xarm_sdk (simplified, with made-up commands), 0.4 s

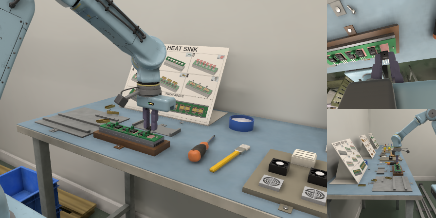R 456 -195 67, 0 0 -100, -2 -100 0, 15. Base. Camera -156 -639 335, 81 52 -28, 54 -84 2
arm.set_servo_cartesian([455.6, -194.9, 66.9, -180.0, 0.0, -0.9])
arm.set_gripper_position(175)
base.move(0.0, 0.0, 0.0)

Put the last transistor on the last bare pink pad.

arm.set_servo_cartesian([455.5, -195.4, 59.2, -180.1, -0.1, -0.7])
arm.set_gripper_position(120)
base.move(0.0, -0.2, 0.0)
